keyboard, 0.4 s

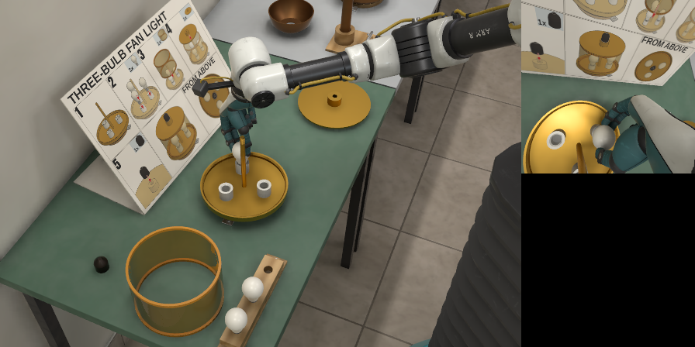R -51 1018 978, 18 88 -44, -43 47 77, 33, tips 14 22 124, 23 70 125, 7 70 125, -10 41 57, -21 40 52. Base. Camera 1115, -1 75 66, 100 1 0

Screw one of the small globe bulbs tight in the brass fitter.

> d3 e37 x16 thumb 2 1 0 ring -1 2 0 little 0 1 -1
